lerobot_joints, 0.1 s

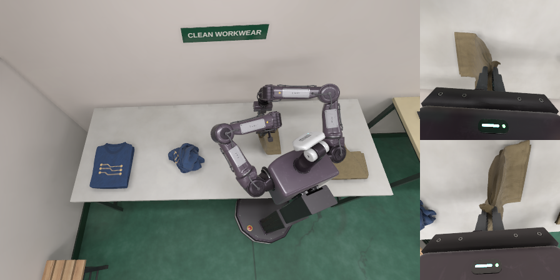R joints 127 14 -120 88 -72 41 0, 499 -60 318, -9 3 -100, -34 -94 1, 9. L joints 125 16 -98 117 -74 23 173, 371 -9 319, 11 -4 -99, 35 94 0, 8. Torso joints 778. Base. Camera -117 483 1554, 42 -13 -90, -37 -93 -4
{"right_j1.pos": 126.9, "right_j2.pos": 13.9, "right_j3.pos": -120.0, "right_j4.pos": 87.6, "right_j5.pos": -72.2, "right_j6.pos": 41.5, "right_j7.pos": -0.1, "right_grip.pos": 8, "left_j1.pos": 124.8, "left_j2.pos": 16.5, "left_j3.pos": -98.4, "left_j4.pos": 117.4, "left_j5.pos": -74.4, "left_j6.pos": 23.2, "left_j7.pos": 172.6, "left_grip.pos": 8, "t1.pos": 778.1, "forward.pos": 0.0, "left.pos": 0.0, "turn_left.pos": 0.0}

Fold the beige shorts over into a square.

{"right_j1.pos": 126.5, "right_j2.pos": 14.0, "right_j3.pos": -120.2, "right_j4.pos": 87.9, "right_j5.pos": -71.6, "right_j6.pos": 40.9, "right_j7.pos": 0.2, "right_grip.pos": 6, "left_j1.pos": 124.4, "left_j2.pos": 16.3, "left_j3.pos": -98.8, "left_j4.pos": 117.5, "left_j5.pos": -74.0, "left_j6.pos": 22.6, "left_j7.pos": 172.9, "left_grip.pos": 4, "t1.pos": 803.6, "forward.pos": 0.0, "left.pos": 0.0, "turn_left.pos": 0.0}
